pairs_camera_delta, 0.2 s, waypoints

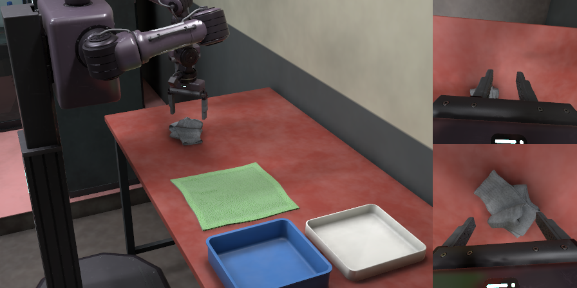R -96 -107 1976, 1 89 46, -92 -17 35, 109. L -115 -248 2140, 2 89 45, 93 -18 32, 41. Base. Camera 1693, -2 -89 -46

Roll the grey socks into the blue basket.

R: position x=+4 y=-2 z=+8 rotation rx=-0.4 ry=-16.9 rz=-8.6 grip=-36 | L: position x=+0 y=+0 z=+0 rotation rx=+0.1 ry=+0.6 rz=+0.3 | base forward=+1 left=+0 turn_left=+0.0
